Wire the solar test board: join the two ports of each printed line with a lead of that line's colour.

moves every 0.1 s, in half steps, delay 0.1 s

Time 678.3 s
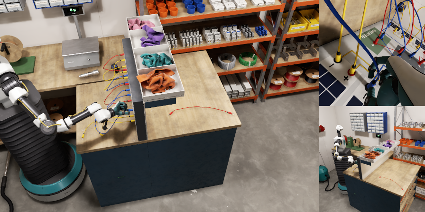C547 R439877592597520512483526595009t515529606i526562608m507544566r490541558l478541552e320854540

Ri495501500m499500505r500500503l500499505
Ri497500500r500500502
Ri497500500r500500502
Rm500500501r500500502l501500502
Rt500504501i499495500r500500503
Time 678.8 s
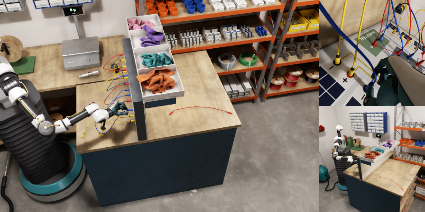C547 R437877592597520512483526595010t517529606i519565608m506543574r490540564l478539559e319853538

R499496504i500495500r500500502
R502496506t500504500i501495500
R502496506t500503500i501495500
Ri501495500
Rt500498500i500495500
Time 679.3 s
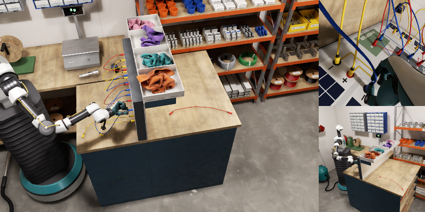C547 R437877592597520512483526595003t517534606i518559608m506543574r490540566l479539560e319854539

Rt500496500i500495500
Rt500499499i500499499
Rt501505498i501496497m500500499r500500499l500500498
Rt501507498i501496497m500500497r500500497l500500497
R500496500
